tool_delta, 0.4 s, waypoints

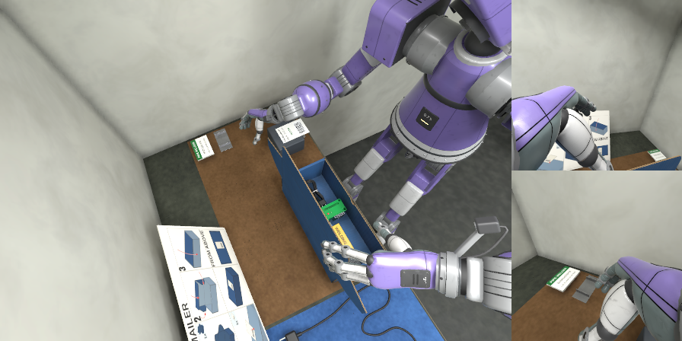R -118 880 604, -45 84 -31, -54 2 84, 72, tips 15 3 124, 21 90 126, 4 90 126, -12 91 122. L 127 544 128, -43 64 63, 90 22 38, 96, tips 15 12 123, 21 -106 124, 4 -106 125, -13 -107 122. Base. Camera 1020, -9 89 45, 99 10 0

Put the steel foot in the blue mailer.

R500499500500500500501t500500500m500500500r500500500 L499500499 B521463511
